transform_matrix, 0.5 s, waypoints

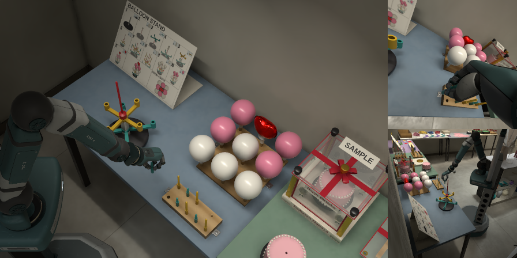R 438 219 174, -6 5 -100, 93 37 -3, 1, tips 16 38 124, 21 53 125, 3 56 125. Base. Camera 574 -633 1597, 1 58 -82, 100 -1 1
matrix: -0.372 0.926 -0.057 0.438 0.926 0.375 0.052 0.219 0.070 -0.033 -0.997 0.174; gripper: 0.001; thumb: 0.016 0.038 0.124; index: 0.021 0.053 0.125; middle: 0.003 0.056 0.125
base: 0.000 0.000 0.000

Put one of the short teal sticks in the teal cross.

matrix: -0.765 0.641 -0.051 0.298 0.642 0.767 0.007 0.350 0.044 -0.027 -0.999 0.227; gripper: 0.000; thumb: 0.016 0.045 0.121; index: 0.021 0.049 0.123; middle: 0.004 0.051 0.123
